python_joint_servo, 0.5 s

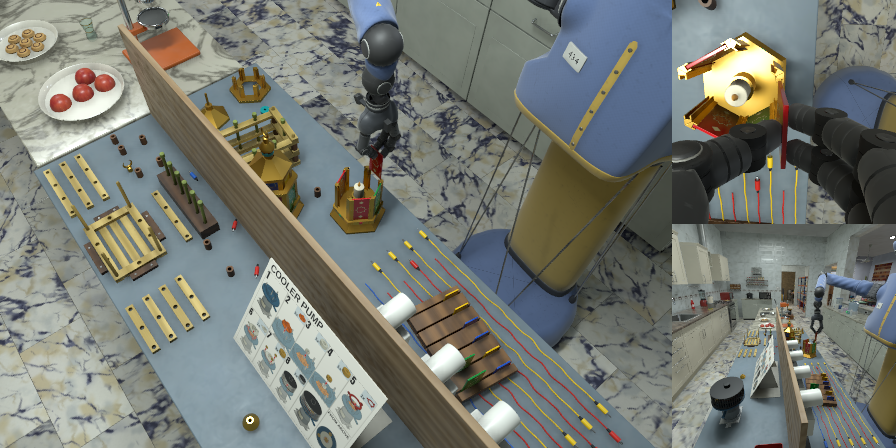R joints 113 49 -121 132 -72 6 -13, 548 -265 1052, -7 -1 -100, -100 -4 7, 0, tips 0 -11 176, 15 10 178, -15 10 178. Torso joints 814. Base. Camera 1185 537 2202, -30 -47 -83, -85 53 0
arm.servo_j([1.965, 0.861, -2.105, 2.301, -1.260, 0.098, -0.236])
arm.gripper.move(0.000)
arm.move_thumb(0.000, -0.011, 0.176)
arm.move_index(0.015, 0.010, 0.178)
arm.move_middle(-0.015, 0.010, 0.178)
torso.move(0.814)
base.move(0.000, 0.000, 0.000)

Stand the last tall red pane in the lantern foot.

arm.servo_j([1.948, 0.860, -2.109, 2.298, -1.254, 0.081, -0.238])
arm.move_thumb(0.000, -0.001, 0.172)
arm.move_index(0.015, 0.002, 0.175)
arm.move_middle(-0.015, 0.003, 0.175)
